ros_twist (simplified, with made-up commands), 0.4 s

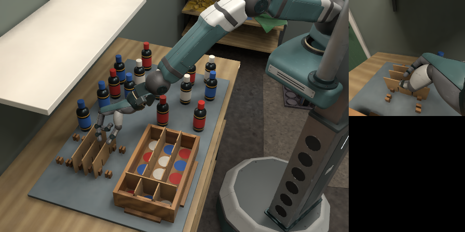R 259 761 917, -34 58 -74, 86 52 1, 5, tips 15 32 124, 15 62 126, 7 43 74. Base. Camera -409 1058 1690, 55 -47 -69, -62 -78 4

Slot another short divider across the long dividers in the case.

twist: {linear: {x: 0.003, y: 0.001, z: -0.016}, angular: {x: 0.00, y: 0.01, z: -0.02}}
gripper: {position: 0.005}
thumb: {thumb_x: 0.000, thumb_y: 0.000, thumb_z: 0.000}
index: {index_x: 0.000, index_y: 0.000, index_z: 0.000}
middle: {middle_x: 0.000, middle_y: 0.000, middle_z: 0.000}
cmd_vel: {linear: {x: 0.000, y: 0.000}, angular: {z: 0.000}}
